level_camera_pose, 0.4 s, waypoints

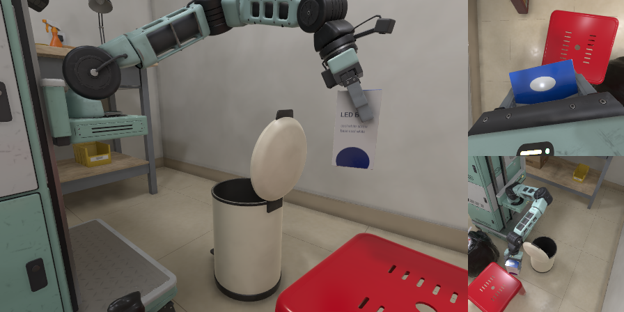R 265 30 498, 39 90 -20, -46 0 -89, 82. Camera 647, 0 23 97, 100 1 0
R566508375539590480454500411082

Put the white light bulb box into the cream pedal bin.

R555481400541591490476500403078
